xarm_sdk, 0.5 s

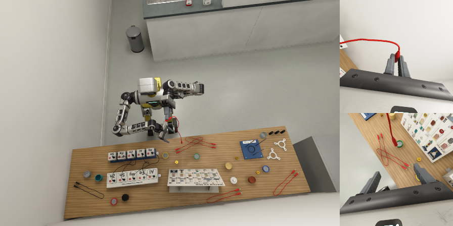R 409 113 1043, 27 58 -77, 90 -43 0, 90. L 451 122 1519, 99 -13 -7, 2 -38 92, 11. Base. Camera 859 144 2467, -42 -1 -91, 10 99 -5
right.set_servo_cartesian([409.0, 113.3, 1042.6, -179.9, -39.9, 64.7])
right.set_gripper_position(698)
left.set_servo_cartesian([450.7, 122.2, 1519.4, 94.5, -22.1, 81.0])
left.set_gripper_position(84)
base.move(0.0, 0.0, 0.0)

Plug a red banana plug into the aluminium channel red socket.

right.set_servo_cartesian([409.0, 113.2, 1042.6, -179.9, -39.9, 64.7])
left.set_servo_cartesian([450.6, 122.1, 1519.5, 94.5, -22.2, 81.0])
left.set_gripper_position(0)
base.move(0.1, 0.0, 0.0)
